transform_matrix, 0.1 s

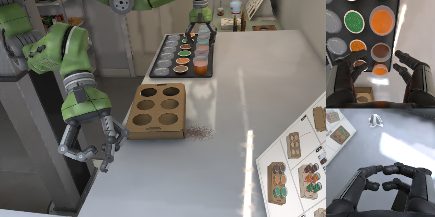R 410 -528 181, 35 -61 -71, -87 -50 0, 0, tips 0 0 147, 18 11 108, -18 11 108, -18 -11 108. L 545 268 106, 0 0 -100, 100 1 0, 64, tips 18 40 146, 18 -40 147, -18 -40 146, -18 40 146. Base. Camera 618 -856 545, -20 80 -56, 98 17 -9
right matrix: 0.354 -0.866 0.354 0.410 -0.614 -0.501 -0.611 -0.528 0.706 -0.001 -0.708 0.181; gripper: 0.000; thumb: 0.000 0.000 0.147; index: 0.018 0.011 0.108; middle: -0.018 0.011 0.108; ring: -0.018 -0.011 0.108
left matrix: -0.013 1.000 0.002 0.545 1.000 0.013 -0.001 0.268 -0.001 0.002 -1.000 0.106; gripper: 0.064; thumb: 0.018 0.040 0.146; index: 0.018 -0.040 0.147; middle: -0.018 -0.040 0.146; ring: -0.018 0.040 0.146
base: 0.000 0.000 0.000

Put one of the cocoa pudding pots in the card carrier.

right matrix: 0.354 -0.866 0.354 0.410 -0.614 -0.501 -0.611 -0.528 0.706 -0.002 -0.708 0.181; index: 0.018 0.011 0.109
left matrix: -0.013 1.000 0.002 0.545 1.000 0.013 -0.001 0.269 -0.001 0.002 -1.000 0.087; middle: -0.018 -0.039 0.147; ring: -0.018 0.040 0.147
